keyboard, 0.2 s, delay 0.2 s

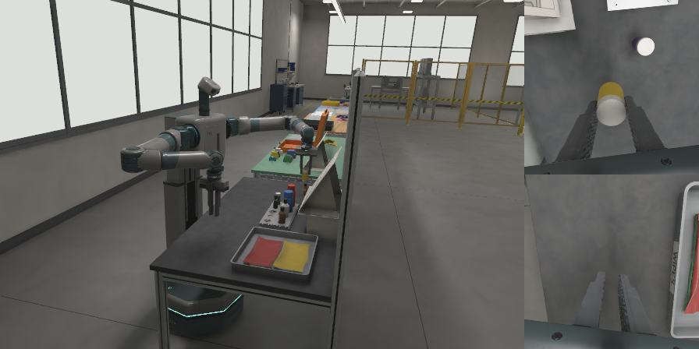R -202 674 1589, -1 100 0, 91 1 -41, 20. L 292 651 2226, 3 99 14, -98 0 20, 40. Base. Camera 832, 1 29 96, 100 -3 0

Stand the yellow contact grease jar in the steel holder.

L> a29 r8 s23 q12 x6
